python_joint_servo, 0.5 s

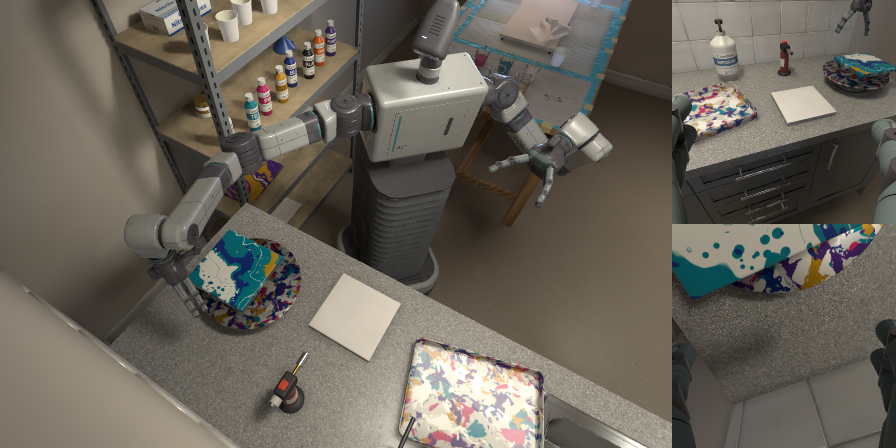R joints 95 78 -67 61 82 -104 -46, 477 -785 1110, 9 2 -100, 88 47 9, 126, tips 0 -75 146, 12 74 147, -12 74 147. L joints 32 37 2 129 -89 72 -109, 440 108 1241, 40 -88 -26, -91 -41 -2, 126, tips 0 75 145, 12 -74 147, -12 -74 147. Torso joints 261. Camera 1010 -521 2035, -57 14 -81, 24 97 0
right.servo_j([1.656, 1.360, -1.169, 1.068, 1.427, -1.820, -0.799])
right.gripper.move(0.126)
right.move_thumb(0.000, -0.075, 0.146)
right.move_index(0.012, 0.074, 0.147)
right.move_middle(-0.012, 0.074, 0.147)
left.servo_j([0.550, 0.641, 0.035, 2.250, -1.550, 1.264, -1.907])
left.gripper.move(0.126)
left.move_thumb(0.000, 0.075, 0.145)
left.move_index(0.012, -0.074, 0.147)
left.move_middle(-0.012, -0.074, 0.147)
torso.move(0.261)

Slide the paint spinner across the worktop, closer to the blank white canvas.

right.servo_j([1.647, 1.290, -1.184, 1.058, 1.392, -1.869, -0.761])
left.servo_j([0.550, 0.641, 0.036, 2.253, -1.551, 1.264, -1.905])
